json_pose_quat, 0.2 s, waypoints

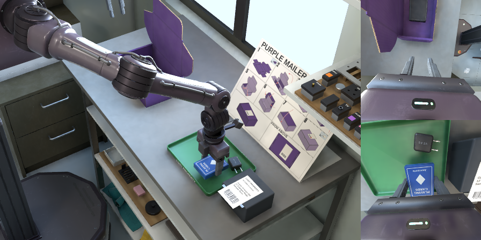R 463 -512 54, 0 0 -100, 0 -100 0, 65. L 511 205 220, -2 -30 -95, -100 4 0, 35. Base. Camera -205 -1352 1282, 39 60 -69, 84 -54 1
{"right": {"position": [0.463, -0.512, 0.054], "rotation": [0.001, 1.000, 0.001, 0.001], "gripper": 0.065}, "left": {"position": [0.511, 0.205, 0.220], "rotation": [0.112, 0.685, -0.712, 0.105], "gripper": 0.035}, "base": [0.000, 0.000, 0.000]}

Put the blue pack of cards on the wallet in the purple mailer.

{"right": {"position": [0.468, -0.472, 0.095], "rotation": [0.000, 0.998, 0.068, 0.001], "gripper": 0.056}, "left": {"position": [0.510, 0.205, 0.220]}}
